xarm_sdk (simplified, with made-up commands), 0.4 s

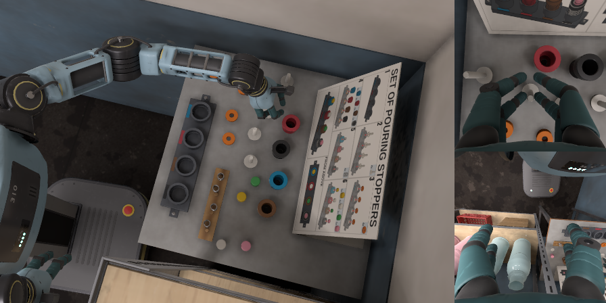R 234 -134 348, 0 0 -100, 0 100 0, 112, tips 19 -66 131, 19 66 131, -19 66 131, -19 -66 131. L 625 414 54, 42 -1 -91, -4 -100 0, 9, tips 19 12 131, 19 -13 131, -19 -13 131, -19 14 131. Base. Camera 573 -37 1295, -5 24 -97, 99 16 -1
right.set_servo_cartesian([234.1, -133.5, 347.6, -179.9, -0.1, 179.9])
right.set_gripper_position(850)
right.move_thumb(18.6, -65.9, 131.1)
right.move_index(18.6, 65.8, 131.2)
right.move_middle(-18.6, 65.8, 131.2)
right.move_ring(-18.6, -65.7, 131.2)
left.set_servo_cartesian([624.8, 414.0, 53.9, -179.7, -24.9, -2.3])
left.set_gripper_position(70)
left.move_thumb(18.6, 12.3, 131.1)
left.move_index(18.6, -13.1, 131.0)
left.move_middle(-18.6, -13.2, 131.1)
left.move_ring(-18.6, 14.3, 130.7)
base.move(0.0, 0.0, 0.0)

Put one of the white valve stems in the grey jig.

right.set_servo_cartesian([234.1, -133.5, 347.6, -179.9, -0.2, 179.9])
right.move_thumb(18.6, -65.8, 131.2)
right.move_index(18.6, 65.7, 131.2)
right.move_middle(-18.6, 65.7, 131.2)
left.set_servo_cartesian([595.1, 407.8, 81.0, -179.7, -24.9, -2.3])
left.set_gripper_position(3)
left.move_thumb(18.6, 4.4, 131.1)
left.move_index(18.6, -5.3, 131.1)
left.move_middle(-18.6, -12.4, 130.3)
left.move_ring(-18.6, 14.8, 130.9)
